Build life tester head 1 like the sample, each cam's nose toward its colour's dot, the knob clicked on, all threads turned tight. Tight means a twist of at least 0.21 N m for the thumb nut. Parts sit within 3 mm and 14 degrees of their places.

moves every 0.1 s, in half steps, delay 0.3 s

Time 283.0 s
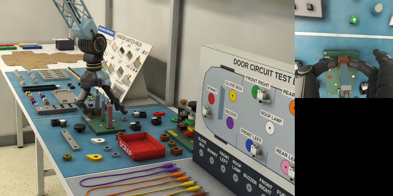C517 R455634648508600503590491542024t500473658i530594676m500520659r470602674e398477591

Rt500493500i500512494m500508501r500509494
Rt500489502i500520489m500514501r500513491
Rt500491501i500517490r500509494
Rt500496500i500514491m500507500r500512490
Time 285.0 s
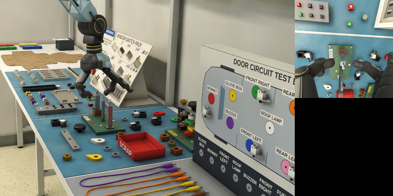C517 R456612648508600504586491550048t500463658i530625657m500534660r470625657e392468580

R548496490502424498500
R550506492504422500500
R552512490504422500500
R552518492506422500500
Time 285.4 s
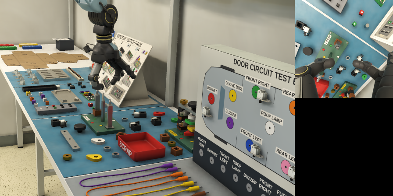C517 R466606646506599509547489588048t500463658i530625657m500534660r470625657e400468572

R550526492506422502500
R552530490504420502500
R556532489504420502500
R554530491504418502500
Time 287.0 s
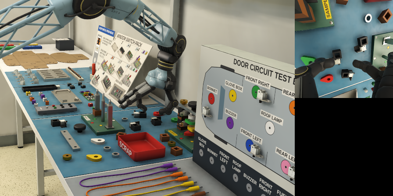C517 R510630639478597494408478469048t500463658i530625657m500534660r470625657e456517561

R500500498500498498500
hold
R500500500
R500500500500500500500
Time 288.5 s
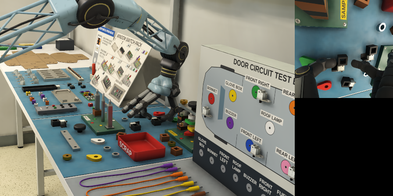C517 R512637639479597491411478461038t500467658i530625657m500529660r470625657e458523564

Rt500504500m500496501
Rm500495501
Rt500504500m500495500
R498502500t500501499i500499501m500496498
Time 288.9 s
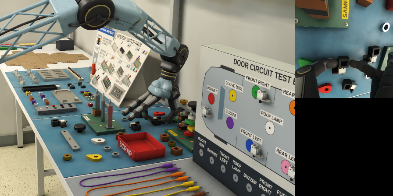C517 R513638638480598491411478461029t500471658i530625657m500524660r470625657e459523563

Rt500507496i500494505m500488493r500495504
Rt500512493i500493506m500480487r500493506
Rt500514493i500493506m500478487r500493506
Rt500515493i500492506m500478489r500492506
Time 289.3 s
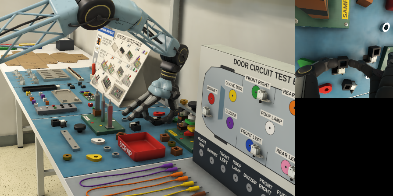C517 R513638638480598491411478461025t500473658i530624657m500521661r470624657e459523563

Ri500492506m500479491r500492506
R498492500i500492506m500480491r500492506
R496480500500502502500i500492505r500492505
R488464501500518500500i500492505r500492505
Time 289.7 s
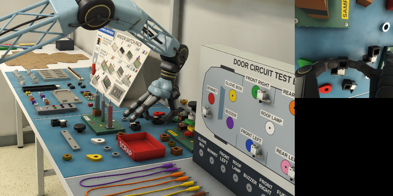C517 R513638638480598491411478461022t500474657i530617663m500519657r470617663e459523563

R476454501500540500500i500492505r500492505
R458454504500564498500t500515492i500492505r500492505
R446462509500580498500
R440464509498590496500
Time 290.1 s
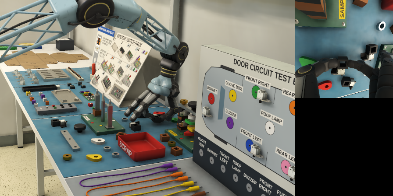C517 R511634639479598493408478469022t500474658i530606671m500519658r470606671e456518562

R438464509498594498500
R438464509500594498500
R440464509500592498500
R440464509498590498500
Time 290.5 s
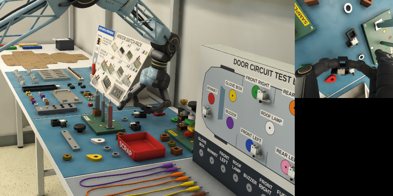C517 R500626640481598504405481526022t500474658i530599675m500519658r470600675e446501558

R440466509496588498500
R442468509496586500500
R444468509498584500500
R446470509498582500500
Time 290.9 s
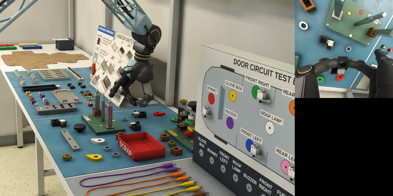C517 R487618643489598514442482579022t500474658i530599675m500519658r470599675e430484560

R446470509496578500500
R448474510496576500500
R450478510496574500500
R450480510496574502500
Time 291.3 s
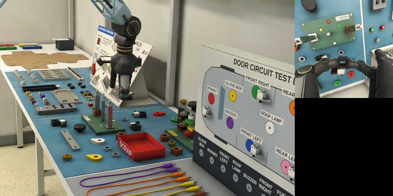C517 R476612644499599516498484599022t500474658i530599675m500519658r470599675e413473565

R450484508496574502500
R452486508496574502500i500500499m500481492r500500499
R454490508498570500500
R458492510498564500500
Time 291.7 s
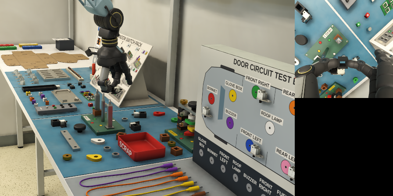C517 R466608646506599513550486586022t500474658i530599675m500519658r470599675e398467571

R466496508498550502500t500515491i500496501r500496501
R478498505498534502500
R490500500498518500500
R496498500500506500500
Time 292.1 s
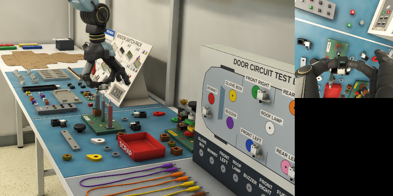C517 R457606648510599508584487552022t500474658i530599674m500519659r470599674e388465576

R498500500
hold
hold
R500500500
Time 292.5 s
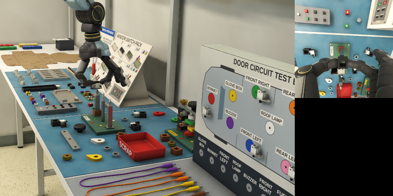C517 R454606648510599506590488542022t500474658i530595676m500519659r470595676e387465577

R502510500502500504500
R502524500506500506500
R502534500
R500534498
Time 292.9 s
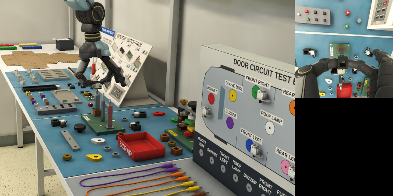C517 R454606648510599506590488542022t500474658i530595676m500519659r470595676e387465577

R500528500
R502524500
R500530500
R498540500
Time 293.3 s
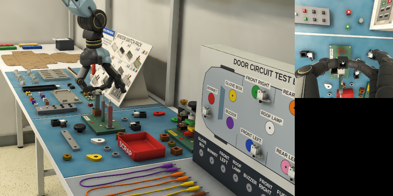C517 R455612648508599508590490542022t500474658i530595676m500519659r470595676e391467578

R500554500
R500562500
R500554500
R500532500
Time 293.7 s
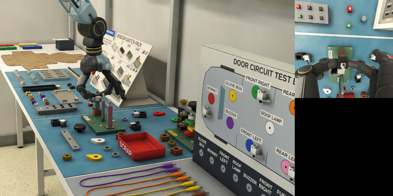C517 R455621648508599509590489542022t500474658i530595676m500519659r470595676e395470583

R500512498
hold
R500500500
hold
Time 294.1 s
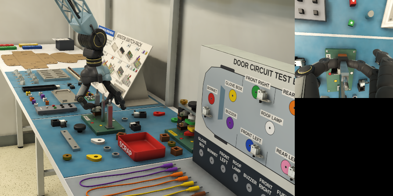C517 R455629648508599509590489542022t500474658i530595676m500519659r470595676e398473586

Rt500512494m500485495
Rt500504498m500494499
Rt500499500m500499500
Rm500500499
Rt500499500m500500499
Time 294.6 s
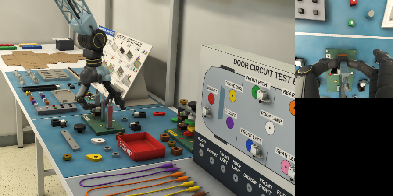C517 R455629648508599509590489542022t500474658i530595676m500519659r470595676e398473586

Rm500500499
Rt500497500i500502499m500503500r500502499
Rt500493500i500511495m500508500r500511495
Rt500489501i500516491m500514500r500516491
Rt500491501i500521488r500521488
Rt500496500i500519487m500507500r500519487
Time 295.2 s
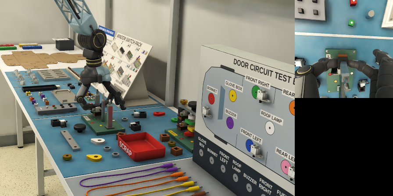C517 R455629648508599509590489542028t500471658i530595675m500522659r470595675e398473586

Ri500514490m500502501r500514490
Ri500508493r500508493
Ri500505496
hold
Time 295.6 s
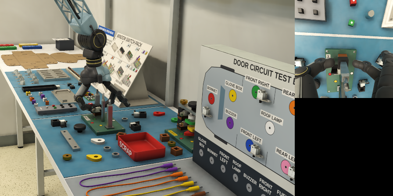C517 R455629648508599509590489542048t500463658i530618662m500534659r470618662e398473586

Rr500502499
R500496500
R500488500
R500478500
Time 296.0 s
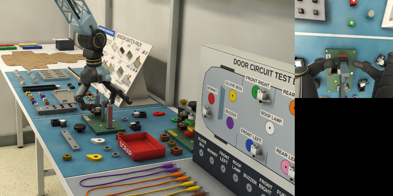C517 R455629648508599509590489542048t500463658i530625657m500534660r470624657e398473586

R500468500
R502454498
R512430491502498502500
R525410481506494504500
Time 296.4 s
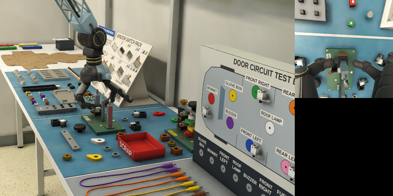C517 R455626648508599509590489542048t500463658i530625657m500534660r470625657e396472584

R548424466512486507500e501474444
R566452453514480509500e518490459
R576474450517478513500e531502473
R579488444519478513500e543514484
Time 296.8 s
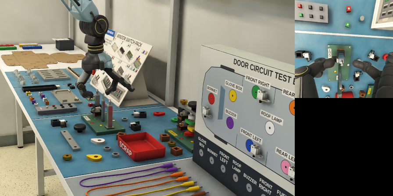C517 R458611646506599512589489545048t500463658i530625657m500534660r470625657e394466574

R581498442519478513500e554524493
R581524444517478513500e576538496
R580552446517478513500e600552491
R570580453515480513500
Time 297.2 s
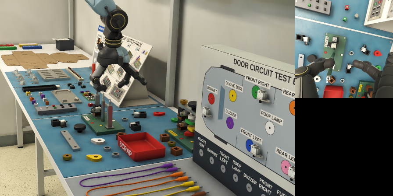C517 R474606635495597524581490557048t500463658i530625657m500534660r470625657e402468570

R554596463511484512500
R535588476506490508500
R523566485506494504500e561546483
R515540487504496502500e539530482
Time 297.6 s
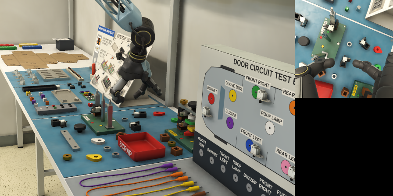C517 R489618625481593532573491568048t500463658i530625657m500534660r470625657e423481569

R512526489
R504514498
R500504500
hold
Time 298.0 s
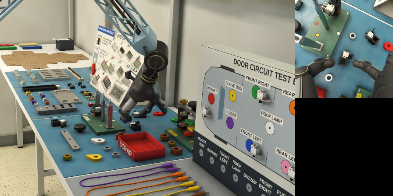C517 R494631622476591534570491571048t500463658i530625657m500534660r470625657e432488566

hold
hold
R500510498500498500500t500502500m500498500
R502522496t500505500m500495500
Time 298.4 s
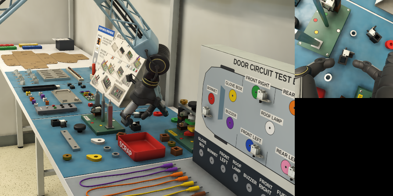C517 R494632622477591534570491571048t500463658i530625657m500534660r470625657e433489566

R504532496m500495500
R502530498m500495500
R500522498t500504500m500495500
R500514498t500506500m500495500
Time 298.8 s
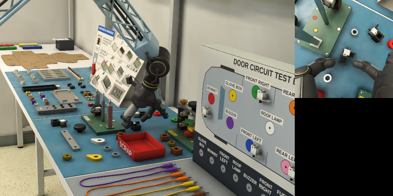C517 R494636621476591534569491572041t500466658i530625657m500531660r470625657e435491567

Rt500505500m500495500
R500502500t500504500m500495500
Rt500503500m500495500
Rt500503500m500495500
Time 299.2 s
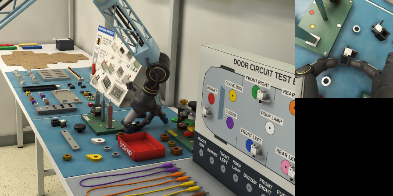C517 R494639621476591534569491572031t500471658i530625657m500525660r470625657e437493567

Rt500501499m500496498r500499501
Rt500506496i500496503m500487493r500496504
Rt500511493i500493506m500480488r500493506
Rt500513493i500492506m500479488r500491507
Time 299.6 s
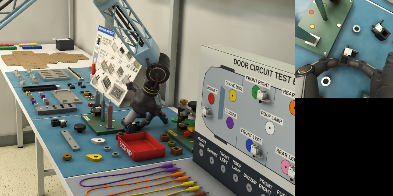C517 R494639621476591534569491572026t500473659i530625657m500522661r470625657e437493567

R500500500t500514494i500492506m500478489r500490508
Ri500492506r500492506
Rt500514494i500492505m500478489r500493505
Ri500492505m500478488
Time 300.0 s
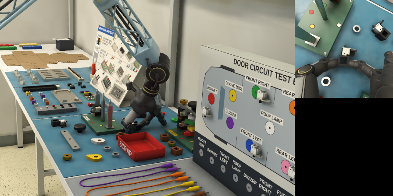C517 R494639621477591534569491572022t500474657i530616664m500520659r470616665e436492567

R498500498i500492505
R498492498i500492505r500493505
R496478498i500492505r500492505
R490460498498504504500i500492504
